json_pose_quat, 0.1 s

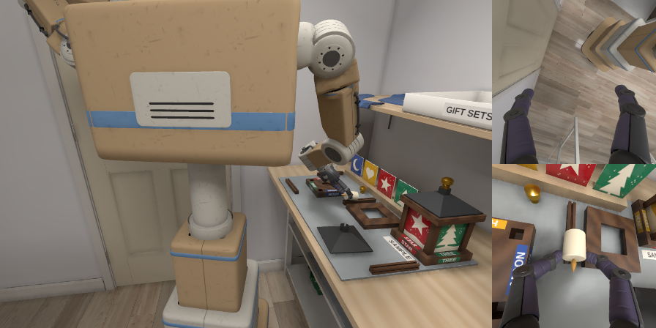R 378 -461 55, -3 -65 -76, -93 -26 26, 32, tips 0 -24 145, 0 24 146. L 274 332 408, -1 0 -100, -72 -70 1, 126, tips 0 75 146, 0 -74 147. Base. Camera -571 -188 543, 92 14 -36, 14 -99 -1
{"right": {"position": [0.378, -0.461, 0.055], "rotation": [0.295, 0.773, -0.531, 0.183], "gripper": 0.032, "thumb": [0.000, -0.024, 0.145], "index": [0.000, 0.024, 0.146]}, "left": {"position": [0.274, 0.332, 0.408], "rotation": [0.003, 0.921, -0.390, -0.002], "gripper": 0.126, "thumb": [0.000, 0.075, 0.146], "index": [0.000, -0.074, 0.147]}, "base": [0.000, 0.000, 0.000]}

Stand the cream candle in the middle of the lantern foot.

{"right": {"position": [0.378, -0.462, 0.055], "rotation": [0.295, 0.773, -0.531, 0.182], "gripper": 0.017, "thumb": [0.000, -0.012, 0.141], "index": [0.000, 0.006, 0.140]}, "left": {"position": [0.274, 0.331, 0.408]}}
